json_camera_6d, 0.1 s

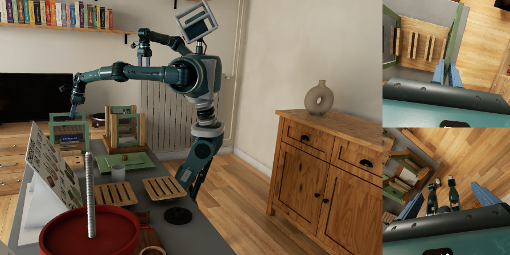R -291 -362 1857, -6 96 27, 24 -25 94, 110. L -664 -69 1672, -31 94 15, -39 -27 88, 12. Base. Camera 593, 6 -96 -27
{"right": {"position": [-0.291, -0.362, 1.857], "rotation": [-0.969, -0.117, 0.216, 0.240, -0.251, 0.938], "gripper": 0.110}, "left": {"position": [-0.664, -0.069, 1.672], "rotation": [-0.865, -0.216, -0.453, -0.392, -0.272, 0.879], "gripper": 0.012}, "base": [0.000, 0.000, 0.000]}

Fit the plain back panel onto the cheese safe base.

{"right": {"position": [-0.291, -0.362, 1.857], "rotation": [-0.969, -0.117, 0.216, 0.240, -0.251, 0.938], "gripper": 0.110}, "left": {"position": [-0.664, -0.069, 1.672], "rotation": [-0.865, -0.217, -0.453, -0.392, -0.272, 0.879], "gripper": 0.000}, "base": [0.000, 0.000, 0.000]}
